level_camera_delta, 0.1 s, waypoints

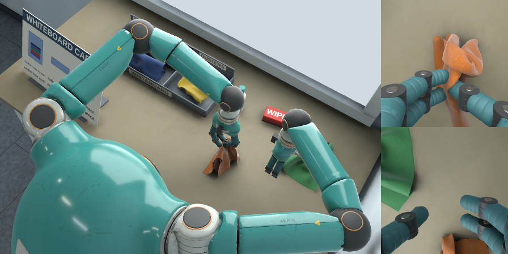R 299 1134 576, 0 100 -1, -60 -1 -80, 34, tips 0 -26 146, 12 25 147, -12 25 147. L 135 1153 663, -1 100 0, 80 0 -60, 0, tips 0 11 145, 12 -3 146, -12 -4 147. Base. Camera 1264, 2 85 53, 100 -3 0

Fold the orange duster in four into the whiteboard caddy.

R500500500500500500501t500500500i500500500m500500500 L491484510505500508500t500476487i500519490m500520489 B500499500
